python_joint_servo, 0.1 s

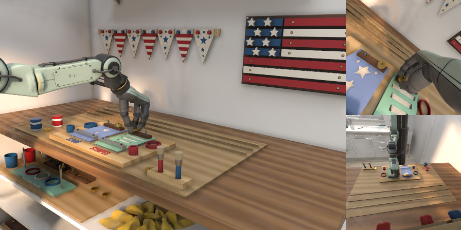R joints -18 1 95 5 -58 -7, 560 194 62, 3 1 -100, 91 41 3, 14, tips 13 40 148, 32 70 149, 9 76 150, -13 50 68. Torso joints 780. Base. Camera 191 -825 380, 45 86 -24, 89 -46 2
arm.servo_j([-0.318, 0.022, 1.658, 0.081, -1.009, -0.124])
arm.gripper.move(0.014)
arm.move_thumb(0.013, 0.040, 0.148)
arm.move_index(0.032, 0.070, 0.149)
arm.move_middle(0.009, 0.076, 0.150)
arm.move_ring(-0.013, 0.050, 0.068)
torso.move(0.780)
base.move(0.000, 0.000, 0.000)

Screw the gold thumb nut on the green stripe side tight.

arm.servo_j([-0.367, 0.017, 1.663, -0.071, -1.009, 0.118])
arm.gripper.move(0.000)
arm.move_thumb(0.025, 0.066, 0.139)
arm.move_index(0.028, 0.059, 0.146)
arm.move_middle(0.008, 0.060, 0.143)
arm.move_ring(-0.014, 0.052, 0.068)
